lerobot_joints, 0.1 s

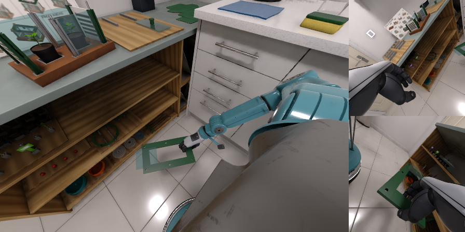R joints 13 74 -46 115 57 -10 -22, 371 -276 425, 4 6 -100, 58 81 7, 31, tips 14 24 124, 24 70 125, 6 70 126. L joints 106 116 -35 115 121 -90 -5, 380 458 942, 0 1 -100, -96 29 0, 20, tips 15 -30 124, 24 -65 125, 7 -65 125. Torso joints 21. Base. Head -47 54. Camera 269 -53 1053, 40 -43 -81, -73 -68 0
{"right_j1.pos": 12.7, "right_j2.pos": 73.8, "right_j3.pos": -45.7, "right_j4.pos": 115.3, "right_j5.pos": 57.2, "right_j6.pos": -9.5, "right_j7.pos": -21.6, "right_grip.pos": 32, "right_thumb_x.pos": 14.1, "right_thumb_y.pos": 24.4, "right_thumb_z.pos": 124.0, "right_index_x.pos": 23.8, "right_index_y.pos": 70.2, "right_index_z.pos": 125.4, "right_middle_x.pos": 6.1, "right_middle_y.pos": 70.3, "right_middle_z.pos": 125.9, "left_j1.pos": 106.3, "left_j2.pos": 115.7, "left_j3.pos": -35.2, "left_j4.pos": 115.2, "left_j5.pos": 121.1, "left_j6.pos": -90.5, "left_j7.pos": -4.7, "left_grip.pos": 21, "left_thumb_x.pos": 15.0, "left_thumb_y.pos": -29.5, "left_thumb_z.pos": 124.2, "left_index_x.pos": 23.9, "left_index_y.pos": -64.9, "left_index_z.pos": 125.1, "left_middle_x.pos": 6.6, "left_middle_y.pos": -64.7, "left_middle_z.pos": 125.1, "t1.pos": 21.1, "forward.pos": 0.0, "left.pos": 0.0, "turn_left.pos": 0.0, "pan.pos": -46.8, "tilt.pos": 54.0}

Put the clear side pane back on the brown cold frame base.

{"right_j1.pos": 12.6, "right_j2.pos": 74.0, "right_j3.pos": -45.9, "right_j4.pos": 115.4, "right_j5.pos": 57.5, "right_j6.pos": -8.7, "right_j7.pos": -21.8, "right_grip.pos": 17, "right_thumb_x.pos": 17.1, "right_thumb_y.pos": 50.5, "right_thumb_z.pos": 116.0, "right_index_x.pos": 21.8, "right_index_y.pos": 55.2, "right_index_z.pos": 121.1, "right_middle_x.pos": 5.7, "right_middle_y.pos": 54.1, "right_middle_z.pos": 119.5, "left_j1.pos": 106.2, "left_j2.pos": 115.6, "left_j3.pos": -34.9, "left_j4.pos": 115.1, "left_j5.pos": 121.1, "left_j6.pos": -90.7, "left_j7.pos": -4.6, "left_grip.pos": 21, "left_thumb_x.pos": 15.5, "left_thumb_y.pos": -29.3, "left_thumb_z.pos": 123.8, "left_index_x.pos": 23.9, "left_index_y.pos": -64.8, "left_index_z.pos": 125.2, "left_middle_x.pos": 6.6, "left_middle_y.pos": -64.6, "left_middle_z.pos": 125.1, "t1.pos": 21.2, "forward.pos": 0.1, "left.pos": -0.1, "turn_left.pos": 0.0, "pan.pos": -46.8, "tilt.pos": 54.0}
